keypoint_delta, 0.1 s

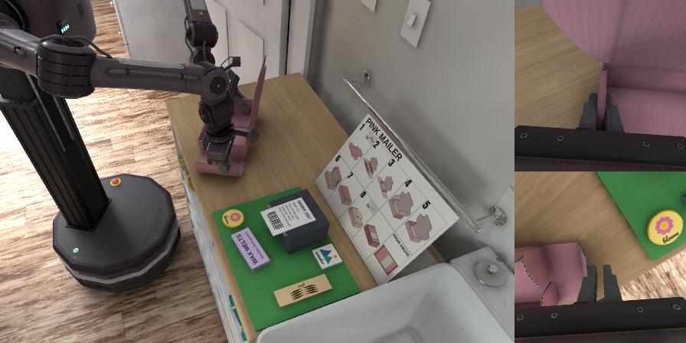R -87 806 744, 4 100 3, -19 3 -98, 9. L -35 847 1061, 64 76 -10, -17 1 -99, 9. Base. Camera 885, 0 74 67, 100 0 0

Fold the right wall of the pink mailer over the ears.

R484517457519493527517501519 L496508500505496504504496495 B500500500
